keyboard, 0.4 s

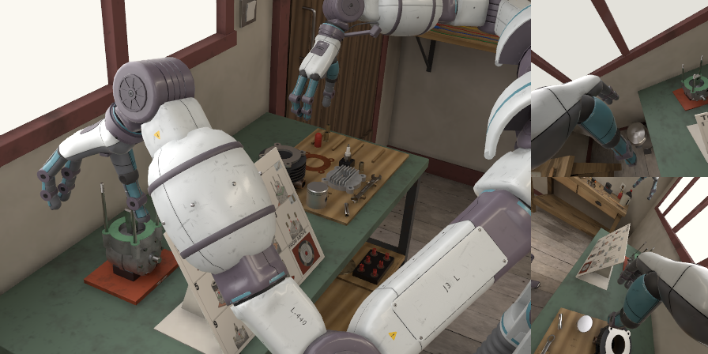R 148 728 1568, -1 100 1, -63 0 -77, 72, tips 21 12 153, 30 104 154, 6 105 154. L -240 598 909, 0 100 0, 95 0 -31, 119, tips 21 14 152, 30 -130 154, 6 -130 154. Base. Camera 1038, 2 51 86, 100 -3 0

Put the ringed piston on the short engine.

R> d20 f83 w15
